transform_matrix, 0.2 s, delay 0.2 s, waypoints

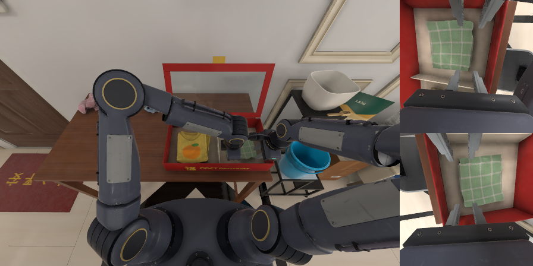R 354 -251 72, 18 12 -98, 98 -1 18, 30. L 354 -136 72, 18 -12 -98, -98 0 -18, 30. Base. Head 0 54. Camera 45 -1 650, 58 0 -81, 0 -100 0
right matrix: -0.012 0.984 0.178 0.354 0.992 -0.010 0.124 -0.251 0.124 0.178 -0.976 0.072; gripper: 0.030
left matrix: -0.024 -0.984 0.176 0.354 -0.993 0.003 -0.121 -0.136 0.119 -0.178 -0.977 0.072; gripper: 0.030
base: 0.000 0.000 0.000
head: 0.001 0.948

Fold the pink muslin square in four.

right matrix: -0.013 0.983 0.182 0.354 0.992 -0.010 0.124 -0.251 0.124 0.183 -0.975 0.084
left matrix: -0.027 -0.982 0.188 0.354 -0.993 0.004 -0.122 -0.137 0.119 -0.189 -0.975 0.084
head: 0.003 0.948
